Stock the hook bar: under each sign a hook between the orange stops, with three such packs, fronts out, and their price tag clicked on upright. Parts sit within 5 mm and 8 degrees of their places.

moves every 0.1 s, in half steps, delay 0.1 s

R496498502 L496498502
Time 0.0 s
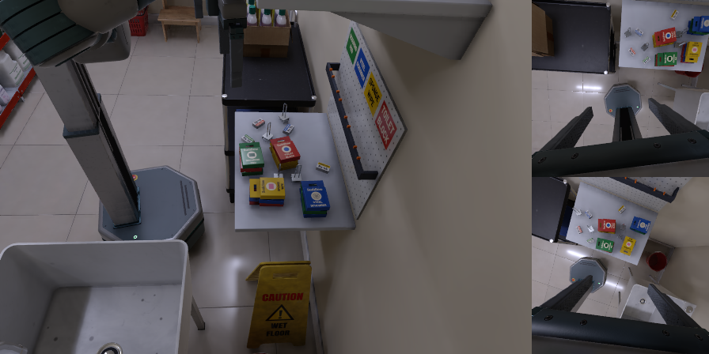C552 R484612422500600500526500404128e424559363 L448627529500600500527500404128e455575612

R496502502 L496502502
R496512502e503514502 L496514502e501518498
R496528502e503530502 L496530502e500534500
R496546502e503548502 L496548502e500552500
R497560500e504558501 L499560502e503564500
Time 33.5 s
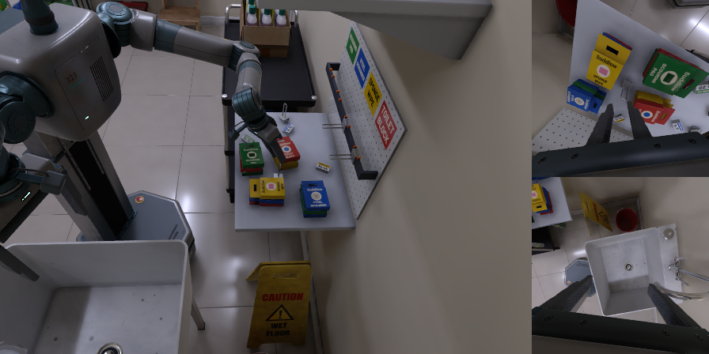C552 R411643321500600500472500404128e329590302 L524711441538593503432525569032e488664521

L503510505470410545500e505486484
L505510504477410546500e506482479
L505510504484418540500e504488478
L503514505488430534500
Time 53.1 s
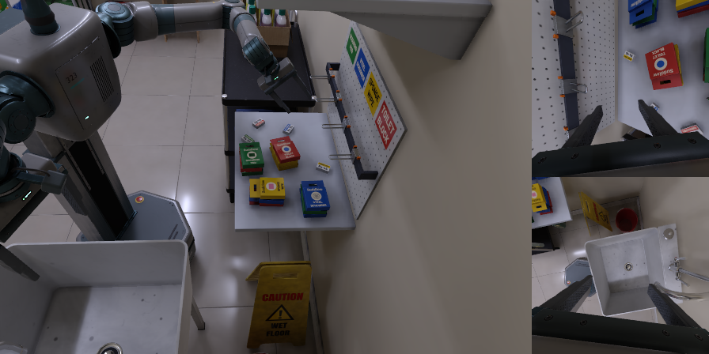C552 R411643321500600500472500404128e329590302 L539697488551586504417550477096e476650565

L450604379488486590500
L465586386490488574500
L479568404494490556500
L488548437496494535500
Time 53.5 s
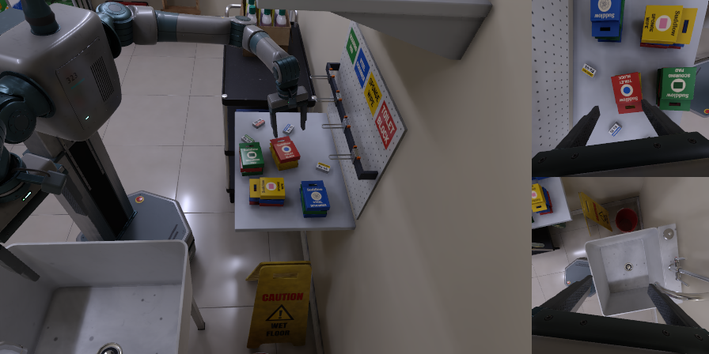C552 R411643321500600500472500404128e329590302 L533713470508600501405507468096e485656543

L495530468
L497514490
hold
hold
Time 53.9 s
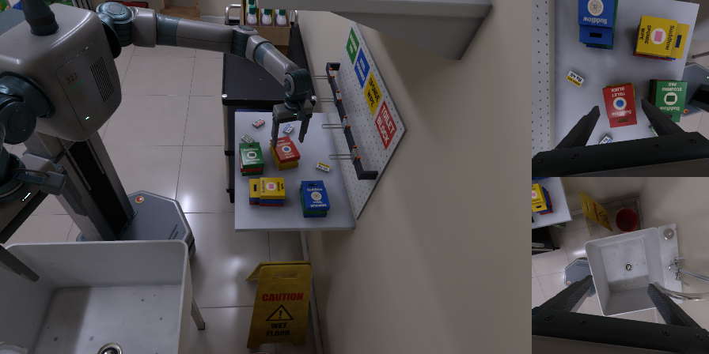C552 R411643321500600500472500404128e329590302 L532717465500600500406500467096e486658537

hold
L500500500500500500500
hold
hold
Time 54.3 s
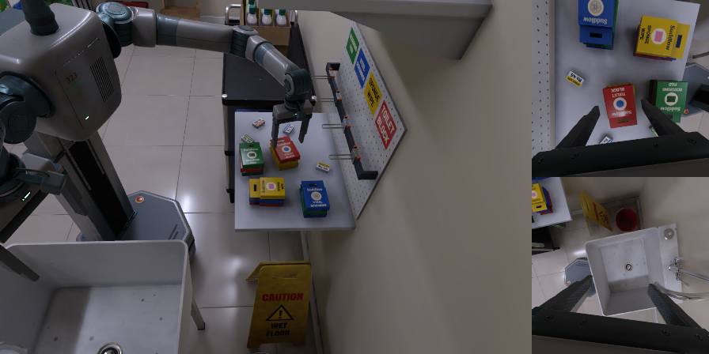C552 R411643321500600500472500404128e329590302 L532717465500600500405500467096e486658537

hold
hold
hold
L499498504
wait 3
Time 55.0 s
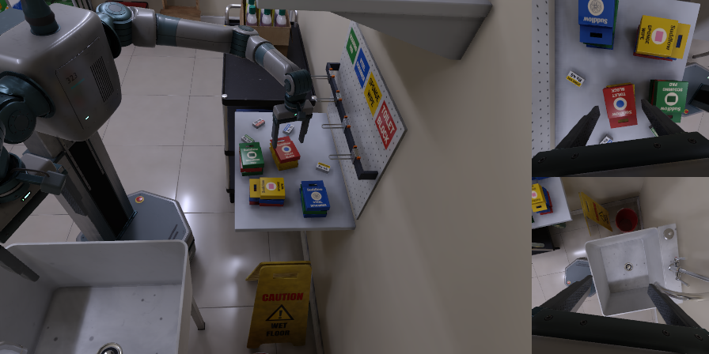C552 R411643321500600500472500404128e329590302 L533717465500600500406500467096e486658537

L499512504
L499528504500498500500
L499548504
L499560502
L499560502e495526493
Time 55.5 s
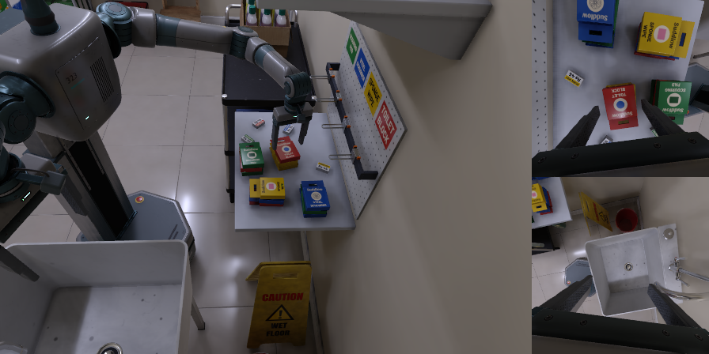C552 R411643321500600500472500404128e329590302 L533722466500600500406500467096e486661537

L499548502e497518495
L498530503
L498514503
hold
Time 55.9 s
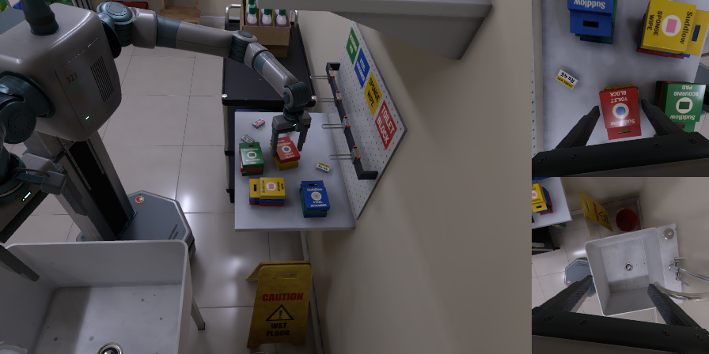C552 R411643321500600500472500404128e329590302 L533729465500600500406500466096e485663536

L499498502500500500480
hold
L499498502
hold
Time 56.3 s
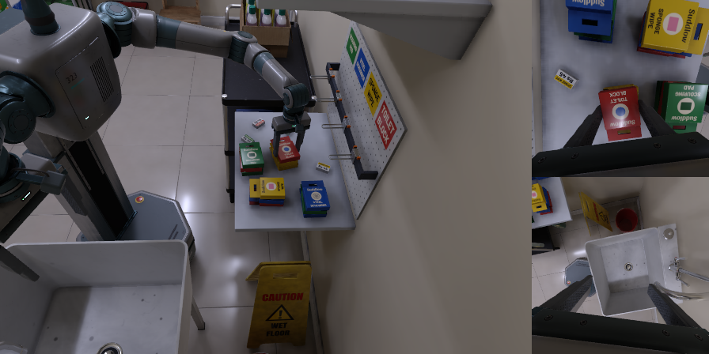C552 R411643321500600500472500404128e329590302 L533730466500600500406500466078e485663536

hold
L498498503500500500497
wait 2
L500494500498502499500
L502488497500504497500
L508474483501514488500
L516464467503526477500
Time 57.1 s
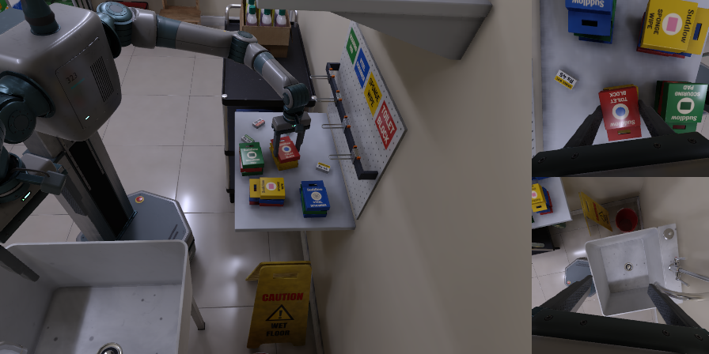C552 R411643321500600500472500404128e329590302 L533729465501600500405501468078e485663536

L527456443507542462500
L537454427511556453500
L541454422518566445500
L538456428526568441500
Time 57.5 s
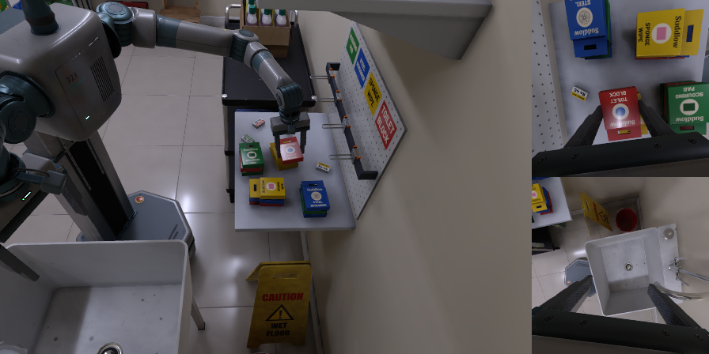C552 R411643321500600500472500404128e329590302 L538723456521598502403521491078e487659531

L534460440533568439500
L530462449537566440500
L527462455543564439500
L523462457547560440500e510472462
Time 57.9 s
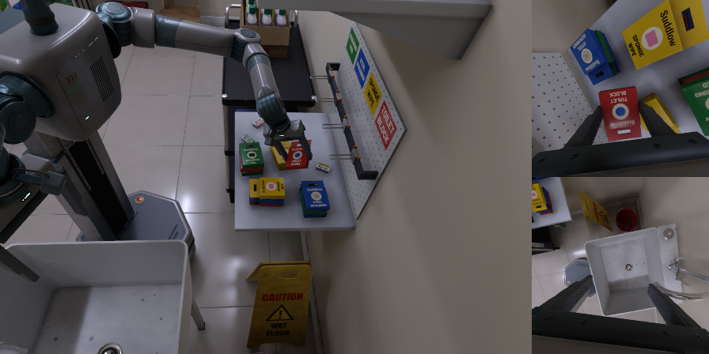C552 R411643321500600500472500404128e329590302 L544716446553584505419549533078e489655526

L522460459554556441500
L521458458559550442500
L521458458563544443500
L519456456566540442500
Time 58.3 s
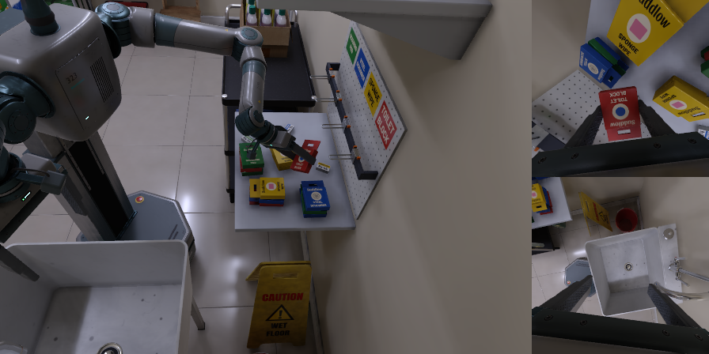C552 R411643321500600500472500404128e329590302 L547710439579560506454555570078e491651517

L517452452570534440500
L516448444571528442500
L515438426573520443500e490478370
L518432412569514448500e483478360
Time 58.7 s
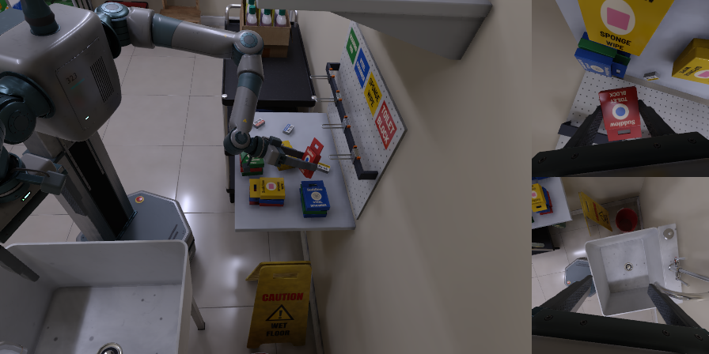C552 R411643321500600500472500404128e329590302 L551703430596529506484532593078e491648501

L520436416557508456500e479480372
L522448430543504468500
L519466459526502480500
L516480480
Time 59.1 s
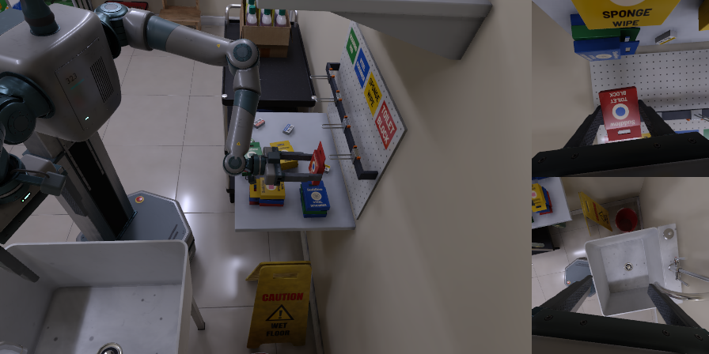C552 R411643320500600500472500404128e329590302 L554694417600503507493503600078e488645483

hold
hold
hold
hold
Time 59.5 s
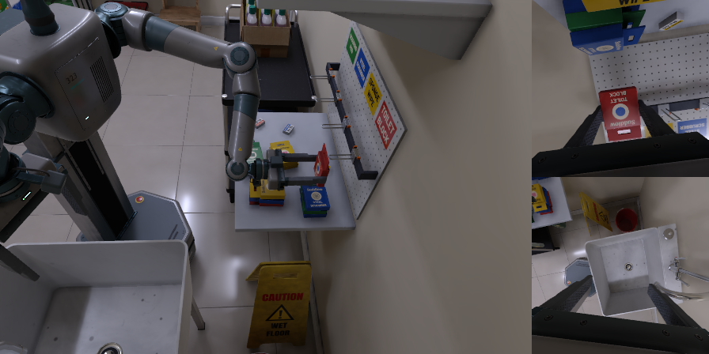C552 R411643321500600500472500404128e329590302 L556693415600500507493500600078e487645482

hold
L512498504
L529498505501502498500
L549496508
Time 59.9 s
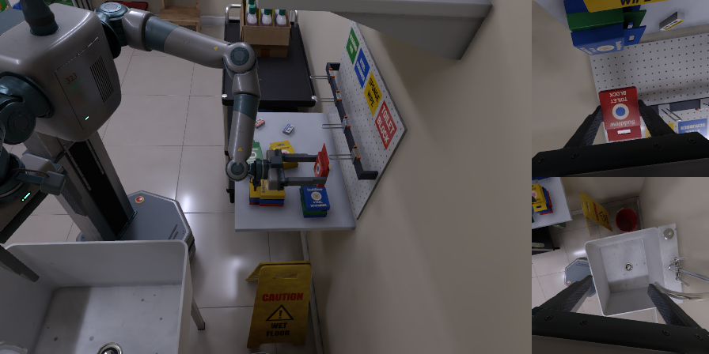C552 R411643321500600500472500404128e329590302 L557693415600500506494500600078e487645482

L561496507
L568496507
L569496506
L561498507
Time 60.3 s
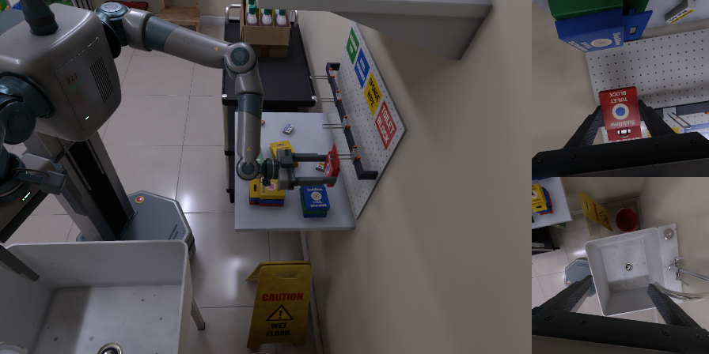C552 R411643321500600500472500404128e329590302 L567693416600500506494499600078e487646482

L549500505
L529500505
hold
hold
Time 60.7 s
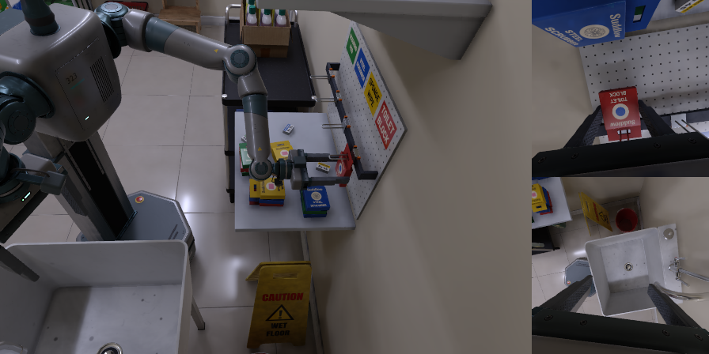C552 R411643321500600500472500404128e329590302 L575693416600500506494499600078e487647482

hold
L499498502500500500516
hold
hold
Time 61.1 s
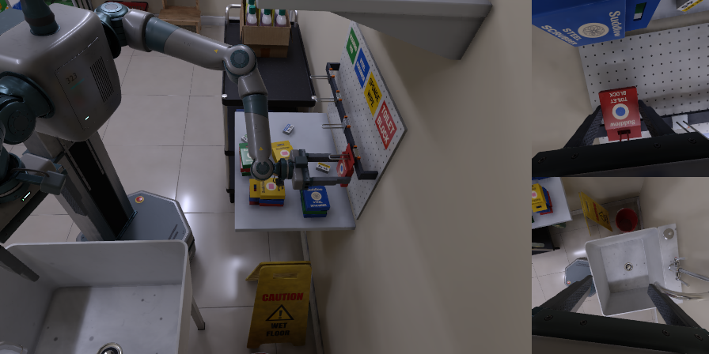C552 R411643321500600500472500404128e329590302 L575693416600500506494499600094e487647482

L498498503
hold
L492498504499500502500
L485500503498500503500
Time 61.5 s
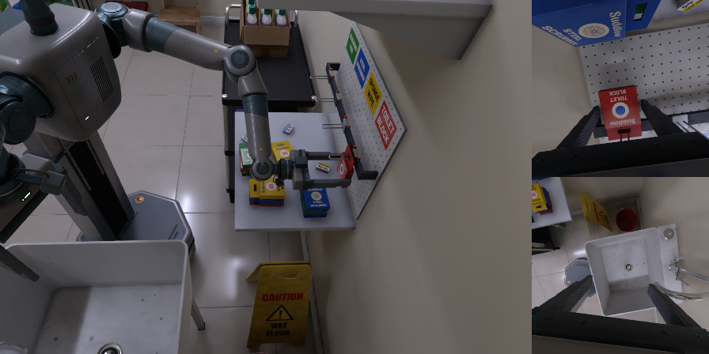C552 R411643321500600500472500404128e329590302 L575693416600500506494499600094e487647482

L468508502499500514500e503484505
L448518502498498529500e506470512
L428532504498498552500
L411546506496500573500
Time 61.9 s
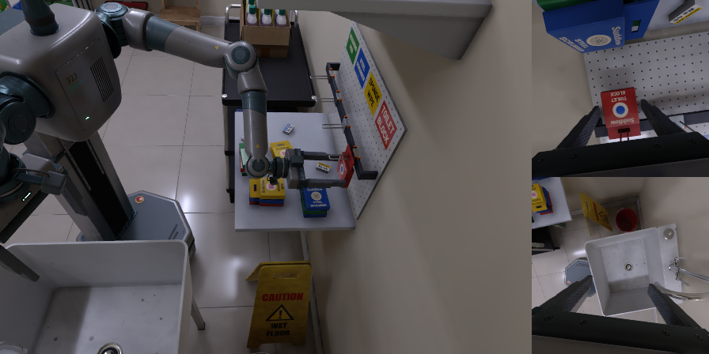C552 R411643321500600500472500404128e329590302 L568696416599513506494500600094e488643485

L391556509495500588500
L375560511494500595500
L355562513493502599500
Re504496501 L340560516493502599503e508480555
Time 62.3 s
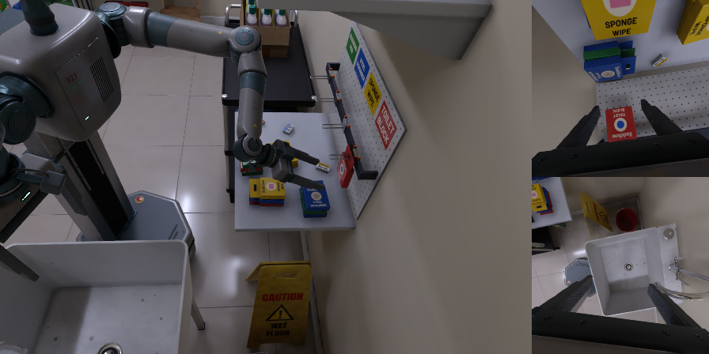C552 R411643321500600500472500404128e329590302 L550705418581559505494499600094e490636494

L331552517495502598500
L330542516494502592500
L352532514495500578500
L382528511496500560500
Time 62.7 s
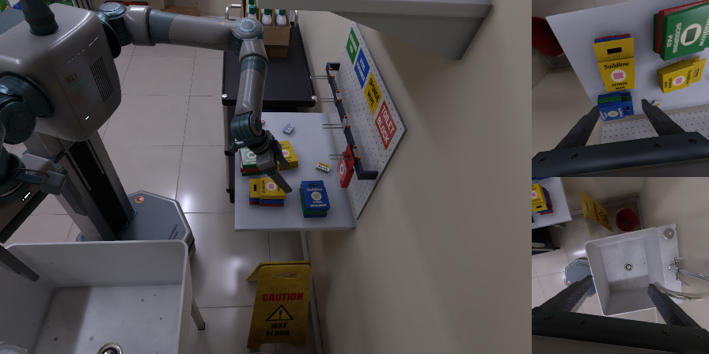C552 R411643321500600500472500404128e329590302 L524713420543590502495500600097e491635502

L427522509498500539500
L461516505500500523500
L485510503
L495504503499500504500
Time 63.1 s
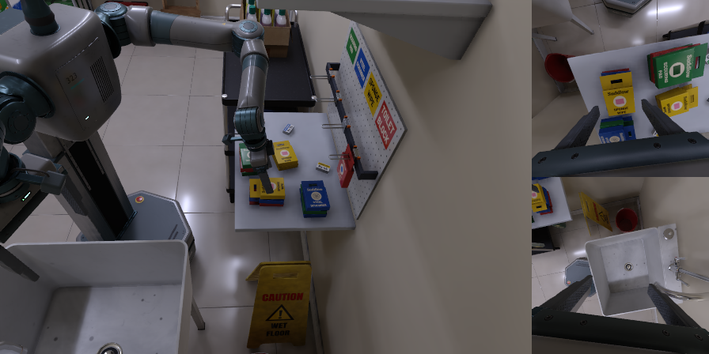C552 R411643321500600500472500404128e329590302 L515716421527596502495500600097e491638504

L498500503
hold
hold
hold
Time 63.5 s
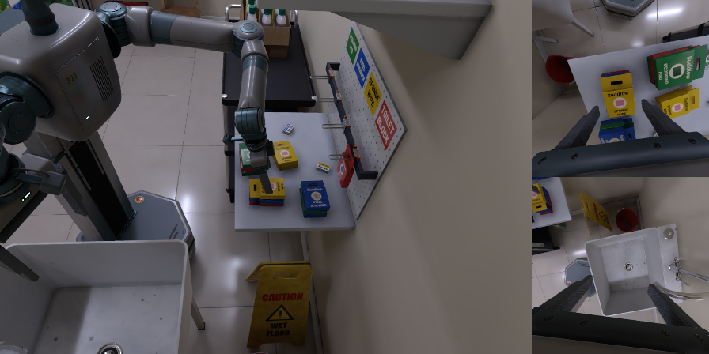C552 R411643321500600500472500404128e329590302 L515717421526597501496500600097e491638505

L503512502
L507526501
L512546501
L514558501
L515558504
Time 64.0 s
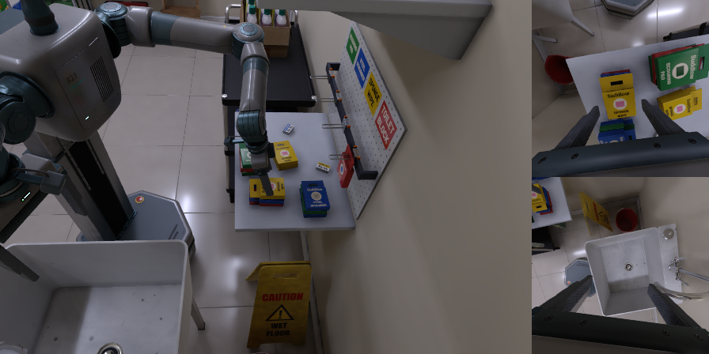C552 R411643321500600500472500404128e329590302 L516721421526597501495500600097e491642504

L512546504
L506528502
hold
L499502502
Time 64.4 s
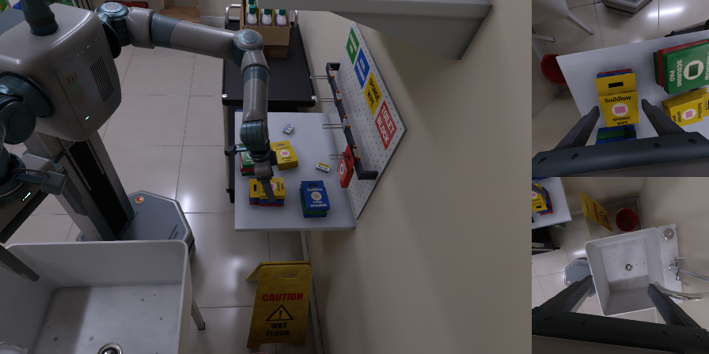C552 R411643321500600500472500404128e329590302 L518729421526597501495500600097e491646503

L498498503500500500479
hold
hold
hold
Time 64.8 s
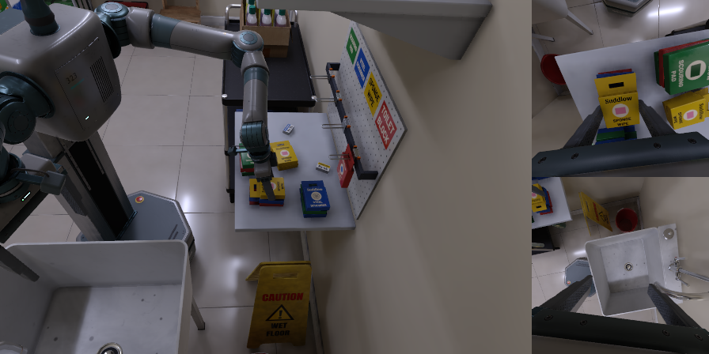C552 R411643321500600500472500404128e329590302 L518729421526597501495500600078e491646503

hold
L499498502500500500497
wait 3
L500494503498498499500e501492493
L502488504498494499500
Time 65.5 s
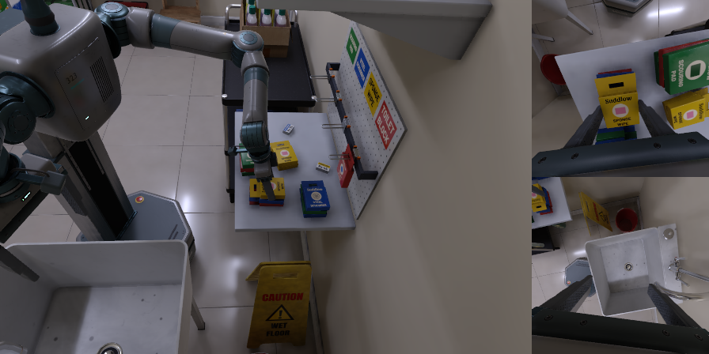C552 R411643321500600500472500404128e329590302 L518729421526597501495500600078e491646503

L507476508495482493500
L510468513491468488500
L520464520483448479500
L527466527477432474500
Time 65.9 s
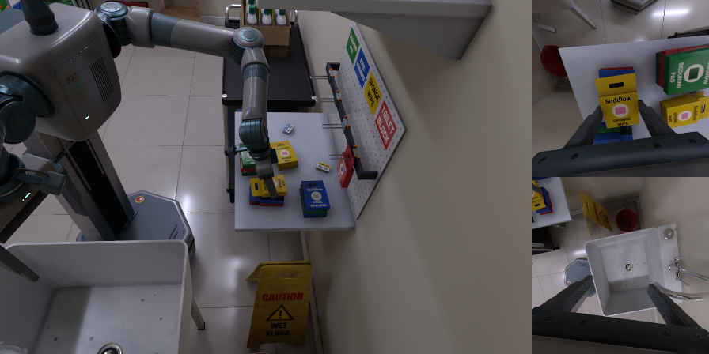C552 R411643321500600500472500404128e329590302 L520725422531595502480505598078e491643505

L532468530469422471500
L534470532466418468500
L534470532460416466500
L534470532458416467500
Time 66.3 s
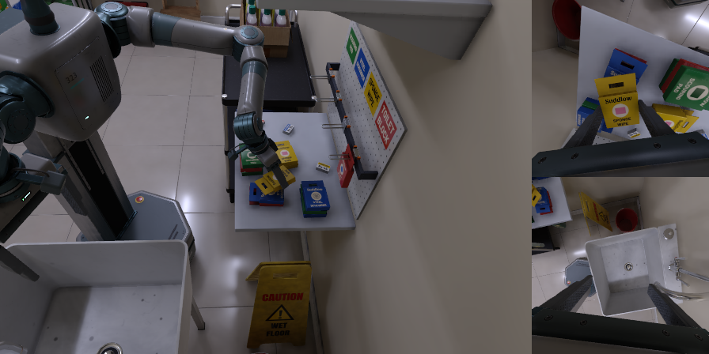C552 R411643321500600500472500404128e329590302 L525720427546589502443527578078e491645509

L532468530453418466500
L531470529449420465500
L531470529446424465500
L529470528442426464500e494542521
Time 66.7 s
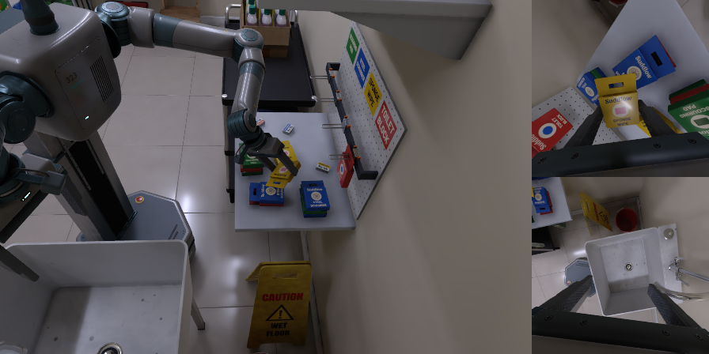C552 R411643321500600500472500404128e329590302 L531716431561579503425556535078e491651514

L529470525439428465500
L527470524436432465500
L527470524433434465500
L529470525432438464500
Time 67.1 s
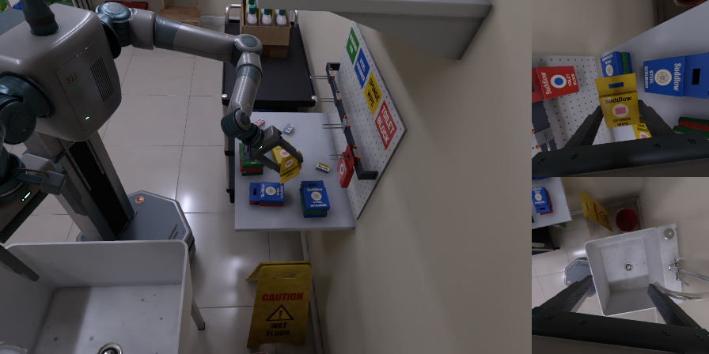C552 R411643321500600500472500404128e329590302 L535712435572569504431572490078e490657516

L527470524429440464500
L527468524426444465500
L526466525422448464500e480560520
L526464528420452463500e478558521
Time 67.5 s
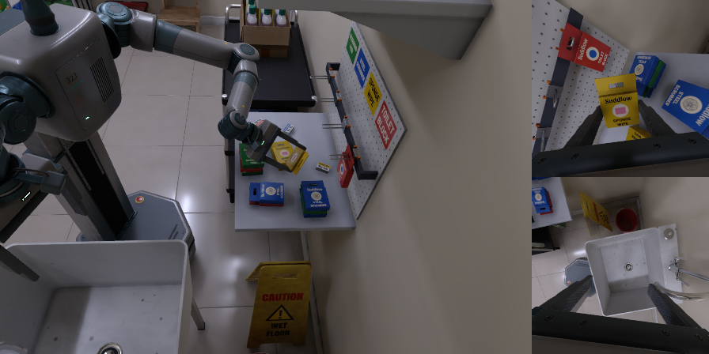C552 R411643321500600500472500404128e329590302 L540706438584554505461566436078e486669520

L528460532418454461500e477556526
L533454536417458463500
L536450538419464464500
L539448541422468467500
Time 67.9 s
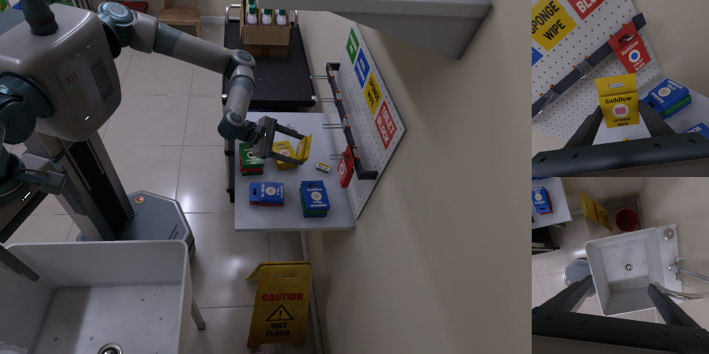C552 R411643321500600500472500404128e329590302 L545699443592538505491534406078e482678525

L539456538434476471500
L538464530449484478500
L528478519468490485500e493510512
L520486510
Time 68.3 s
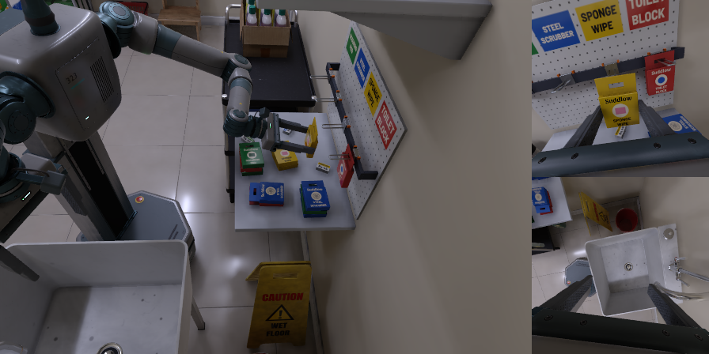C552 R411643321500600500472500404128e329590302 L552694448596527506505503400078e479683529

L511494506
L505496504
hold
hold
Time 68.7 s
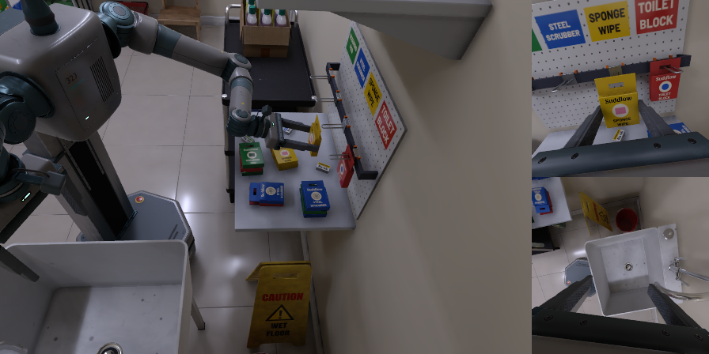C552 R411643321500600500472500404128e329590302 L553693449596526506506500400078e480683529

hold
L513496503498500499500
L529496505
L549496505
L561496507
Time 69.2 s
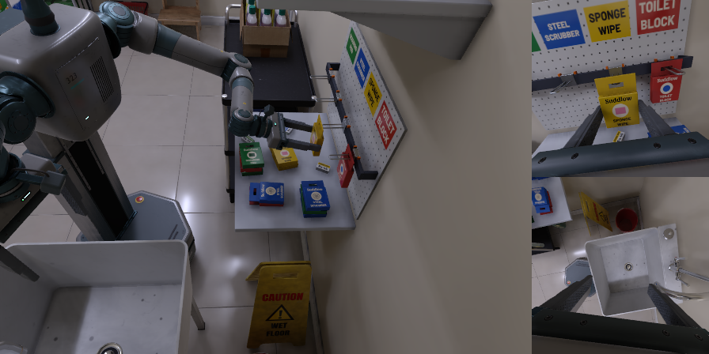C552 R411643321500600500472500404128e329590302 L557693449596526506506500400078e480682529

L568496507e509482495
L569496506e511480493
L561498507
L549500505
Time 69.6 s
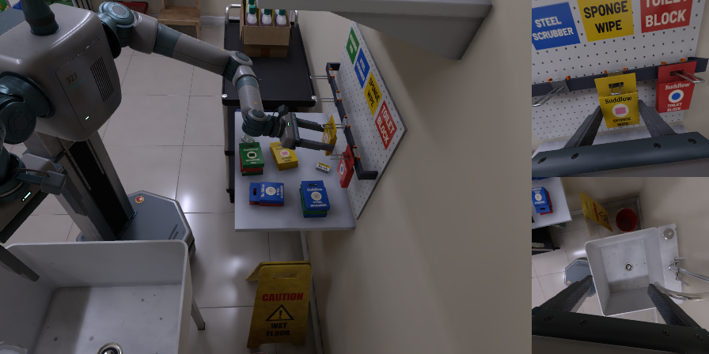C552 R411643321500600500472500404128e329590302 L567693450596526506506500400078e481680528

L530500503
hold
hold
hold
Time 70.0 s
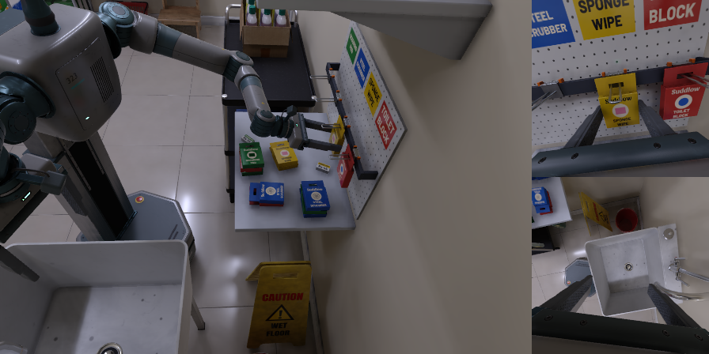C552 R411643321500600500472500404128e329590302 L572693450596526506506500400078e482679527

hold
L498498503500500500516
hold
hold
hold
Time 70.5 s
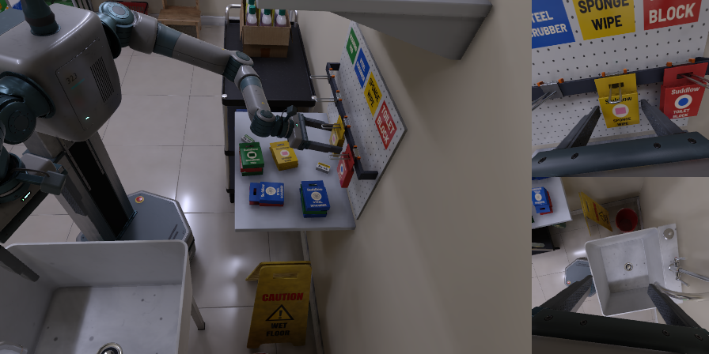C552 R411643321500600500472500404128e329590302 L572693450596526506506500400094e482679527

L495498503
L489498504
L473506499499500507500
L452518493498500516500
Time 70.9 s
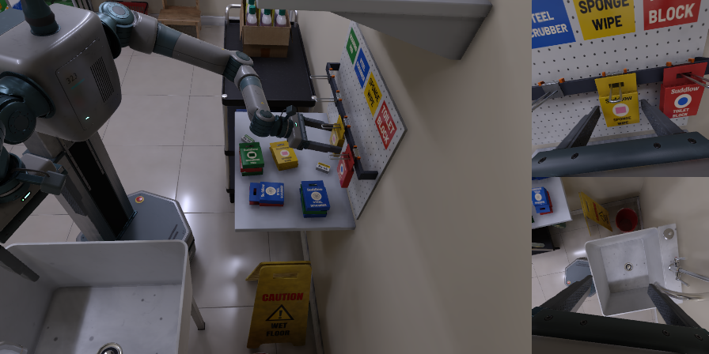C552 R411643321500600500472500404128e329590302 L571693450596527506506500400094e481679528

L438538469496500535500e502502471
L431558436495500555500e510494432
L433570397495498575500e516484386
L437576367494498589500e515474344
